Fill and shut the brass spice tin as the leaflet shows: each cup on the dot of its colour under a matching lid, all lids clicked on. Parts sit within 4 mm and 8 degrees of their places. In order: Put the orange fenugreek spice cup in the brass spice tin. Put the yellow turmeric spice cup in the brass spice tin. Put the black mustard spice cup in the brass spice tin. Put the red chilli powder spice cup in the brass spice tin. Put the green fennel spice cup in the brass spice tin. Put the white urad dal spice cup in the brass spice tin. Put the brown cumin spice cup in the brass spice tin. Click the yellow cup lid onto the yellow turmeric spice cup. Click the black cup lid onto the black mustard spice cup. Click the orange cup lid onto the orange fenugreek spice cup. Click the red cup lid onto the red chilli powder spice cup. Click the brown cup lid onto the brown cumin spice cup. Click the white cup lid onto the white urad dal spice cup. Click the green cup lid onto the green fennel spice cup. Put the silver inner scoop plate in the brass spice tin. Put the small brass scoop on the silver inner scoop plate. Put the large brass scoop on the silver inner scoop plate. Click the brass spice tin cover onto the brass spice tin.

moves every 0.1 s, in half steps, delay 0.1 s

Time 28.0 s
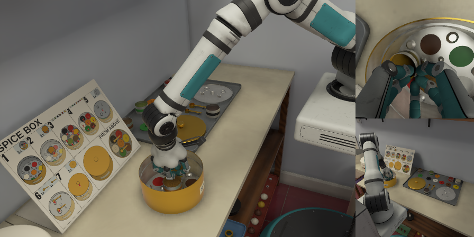C532 R483661436506595530429525434012t500484646i516495645m505507644r491514645l485494647e554534438

Rl501500500
Rm504505504
Rm505505504
R502498500m505506504
R502486500m505506504
R502470496t500499500m505507504l499500500
R501448490t500497501i501500501m504506502r499501501l496500500
R501428488i502499501m503504499r498502501
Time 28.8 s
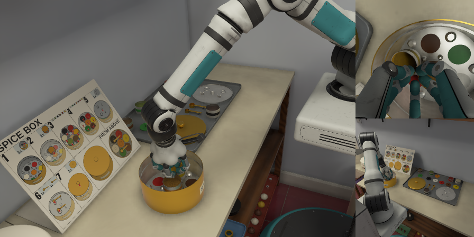C532 R483657435506595530429525434016t500485645i516495645m510513648r491513645l486494647e555533438

R503426492t500497501m501502498
R507434507502500498500
R516458536504500498500
R525484565504502498500
R531500586506502499500
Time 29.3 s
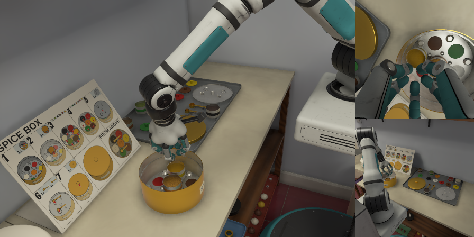C532 R485641439506595532429526435022t500481647i518494646m511515646r489515646l482494647e562525441

R536506598506502499500
R537508603508502501500
R539508603508502499500
R538508601508500499500
R538508601508500499500
